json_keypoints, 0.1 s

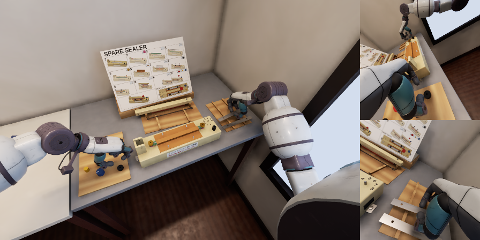R 598 -541 857, -1 9 -100, 100 -6 -1, 4, tips 24 39 133, 27 74 135, 9 54 85. L 553 68 876, -1 0 -100, -13 99 0, 16, tips 24 -33 133, 26 -84 135, 9 -54 93. Base. Head -24 48. Camera 154 -32 1496, 61 -27 -75, -41 -91 0
{"right": {"points": [598.6, -551.9, 976.9, 585.9, -540.2, 857.5, 610.1, -541.6, 857.3], "thumb": [24.4, 39.4, 133.0], "index": [27.1, 74.1, 135.5], "middle": [8.8, 53.9, 84.9]}, "left": {"points": [554.6, 68.5, 996.0, 550.5, 86.2, 876.0, 555.3, 50.8, 875.9], "thumb": [24.1, -32.6, 133.2], "index": [25.7, -83.6, 135.4], "middle": [8.7, -54.0, 93.0]}, "base": [0.0, 0.0, 0.000], "head": [-0.419, 0.845]}

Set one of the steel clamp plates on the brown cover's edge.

{"right": {"points": [599.2, -549.5, 1011.7, 588.4, -537.7, 892.4, 608.4, -538.9, 892.1], "thumb": [25.3, 45.1, 130.7], "index": [28.0, 68.5, 133.2], "middle": [8.8, 54.1, 81.4]}, "left": {"points": [554.4, 68.4, 995.9, 550.2, 86.4, 876.0, 555.1, 50.5, 875.9], "thumb": [24.0, -32.0, 133.1], "index": [25.7, -83.7, 134.6], "middle": [8.8, -54.0, 93.1]}, "base": [0.0, -0.1, 0.000]}
